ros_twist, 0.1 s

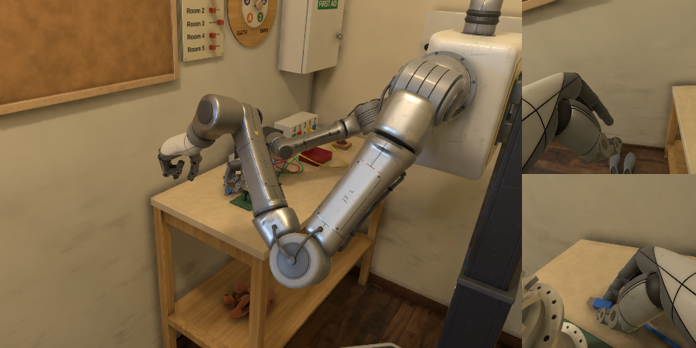R 705 18 835, -14 65 -75, 98 21 0, 2, tips 16 37 134, 17 64 135, 7 47 74, -11 44 66. L 573 372 1062, 14 -28 -95, -88 -47 1, 10, tips 16 -32 134, 16 -70 135, 7 -47 80, -11 -44 71. Base. Camera -96 1013 1511, 51 -75 -43, -81 -58 5

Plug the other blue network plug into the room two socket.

right_twist: {linear: {x: 0.002, y: -0.001, z: 0.008}, angular: {x: 0.00, y: 0.00, z: 0.00}}
right_gripper: {position: 0.000}
right_thumb: {thumb_x: 0.000, thumb_y: 0.000, thumb_z: 0.000}
right_index: {index_x: 0.000, index_y: 0.000, index_z: 0.000}
right_middle: {middle_x: 0.000, middle_y: 0.001, middle_z: -0.009}
right_ring: {ring_x: 0.000, ring_y: 0.005, ring_z: -0.009}
left_twist: {linear: {x: 0.000, y: 0.000, z: 0.000}, angular: {x: 0.00, y: 0.00, z: 0.00}}
left_gripper: {position: 0.010}
left_thumb: {thumb_x: 0.000, thumb_y: 0.000, thumb_z: 0.000}
left_index: {index_x: 0.000, index_y: 0.000, index_z: 0.000}
left_middle: {middle_x: 0.000, middle_y: 0.000, middle_z: 0.000}
left_ring: {ring_x: 0.000, ring_y: 0.000, ring_z: 0.000}
cmd_vel: {linear: {x: 0.000, y: 0.000}, angular: {z: 0.00}}
